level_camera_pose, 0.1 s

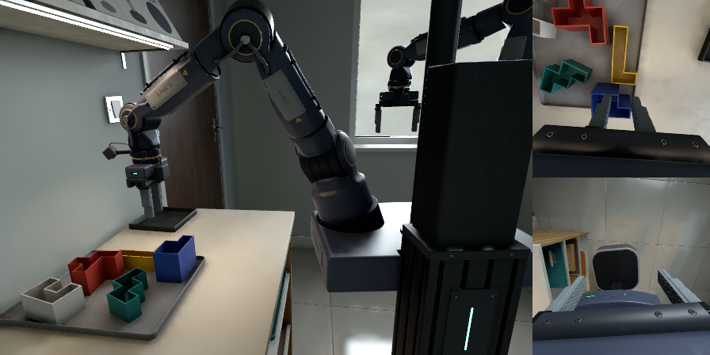R 432 132 1038, 0 100 0, 100 0 -1, 110. L -286 269 708, 0 100 0, 17 0 98, 31. Base. Camera 431, -1 27 96, 100 3 0
R608533510500600500600500499110 L429567427500600500517500598031 B500500500

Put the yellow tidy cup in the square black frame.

L429577434500600500517500599017
